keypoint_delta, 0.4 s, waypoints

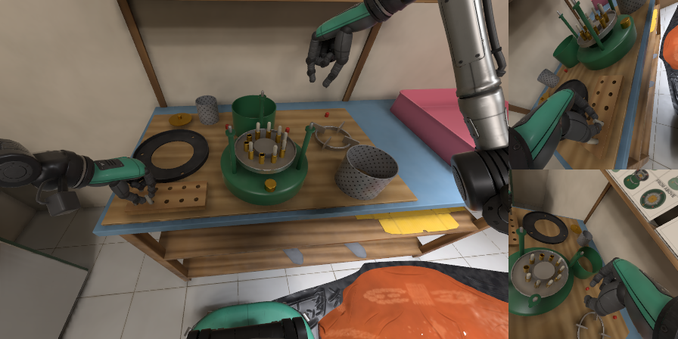R 153 170 427, 0 100 0, -71 0 70, 9, tips 15 30 124, 15 64 126, 7 44 74, -10 40 66, -22 39 59. L -260 381 243, 0 100 0, -63 0 -78, 0, tips 15 -36 125, 16 -58 126, 6 -44 74, -10 -40 66, -22 -39 60. Base. Head -6 40. Camera 446, 1 75 66, 100 -2 0

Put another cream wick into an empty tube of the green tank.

R500500500497500503503500497t500500500i500499500m500500500r500500500l500500500 L502430501498499496504499503t501492497i501508497m500500496r500500496l501500496 B500500500 E500500
